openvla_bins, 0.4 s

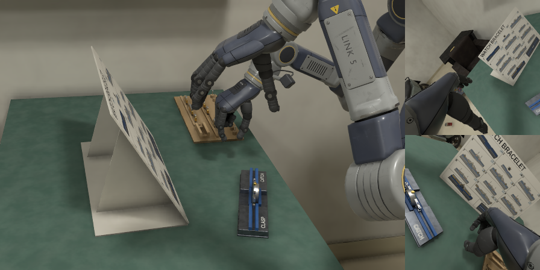R 70 1 1356, -5 88 46, -93 12 -34, 15, tips 15 24 125, 15 65 125, 6 43 74, -10 40 66, -22 39 60. L 54 -53 876, -4 90 44, 99 10 -13, 96, tips 15 12 123, 21 -106 124, 4 -106 125, -13 -107 122, -28 -104 102. Base. Camera 676, 3 -90 -44

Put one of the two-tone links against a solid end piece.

114 95 197 134 134 133 18 128 129 127 128 128 128 128 129 128 128 127 128 129 128 128 128 128 128 128 128 128 255 128 128 128 128 128 128 128 128 128 128 128 128 128 128 128 128 128 128
